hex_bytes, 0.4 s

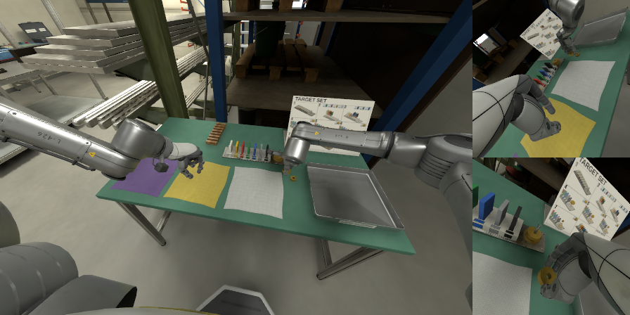R 244 565 500, 1 100 0, 51 0 86, 30, tips 14 25 134, 26 71 135, 7 71 135, -11 46 60. L -149 433 366, 1 100 -1, -70 0 -71, 7, tips 16 -34 134, 17 -68 135, 7 -47 80, -11 -43 71. Base. Head 10 44. Camera 634, 0 70 72, 100 0 0

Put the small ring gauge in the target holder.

90196C7607F88187B5DB1800800800800800800800800800800800800800800800800800800F00800800800800800800800800800800800800800800800800800
